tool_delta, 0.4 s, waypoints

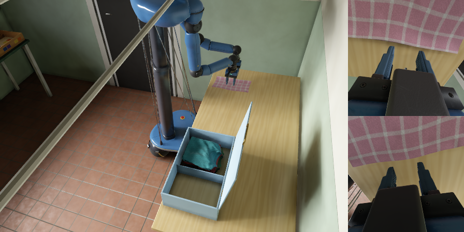R 374 1395 1771, 0 100 0, 94 0 -35, 46. L 424 1396 1907, 0 100 0, -94 0 35, 47. Base. Camera 1469, -5 70 71, 100 7 0

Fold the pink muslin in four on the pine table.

R508499560500500505503 L510496561501500505503 B500500500
